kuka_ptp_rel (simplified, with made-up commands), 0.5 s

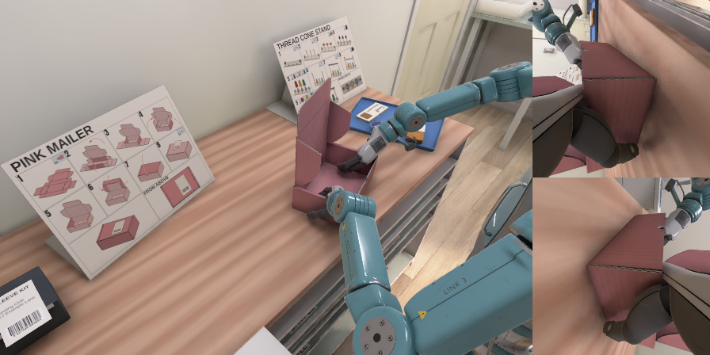R joints 61 39 -84 91 67 -19 -63, 545 -85 22, 68 11 -72, -15 99 0, 31, tips 15 23 124, 21 70 125, 4 69 125. L joints 29 40 -51 110 25 -40 -33, 501 133 23, 66 13 -74, -21 98 -2, 27, tips 15 -24 124, 20 -66 125, 3 -66 125. Torso joints 327. Base. Camera 157 703 698, 51 -56 -65, -74 -67 0

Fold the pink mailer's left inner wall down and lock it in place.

R: PTP_REL {A1 1.87, A2 0.59, A3 -1.02, A4 0.74, A5 3.65, A6 -1.15, A7 -1.35}
R: GRIP(44.0)
R: SET_thumb({thumb_x -0.1, thumb_y -8.1, thumb_z 0.0})
R: SET_index({index_x 0.0, index_y 8.1, index_z 0.0})
R: SET_middle({middle_x 0.0, middle_y 8.9, middle_z 0.0})
L: PTP_REL {A1 0.42, A2 0.26, A3 0.02, A4 0.98, A5 0.78, A6 -1.39, A7 0.30}
L: GRIP(30.7)
L: SET_thumb({thumb_x 0.0, thumb_y -0.7, thumb_z 1.1})
